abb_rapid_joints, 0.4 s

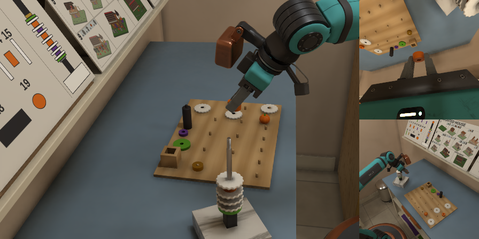R joints -26 -21 111 -23 63 42, 525 143 1074, 56 -11 -82, 18 98 0, 26. Camera 423 1002 1564, 22 -83 -52, -97 -22 -7
MoveAbsJ [-26.2,-21.1,110.9,-22.8,62.8,42.0], vmax, fine, tool0;
g_MoveTo 26.3;

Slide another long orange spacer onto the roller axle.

MoveAbsJ [-36.7,-17.0,103.7,-21.8,65.7,40.6], vmax, fine, tool0;
g_MoveTo 0.0;
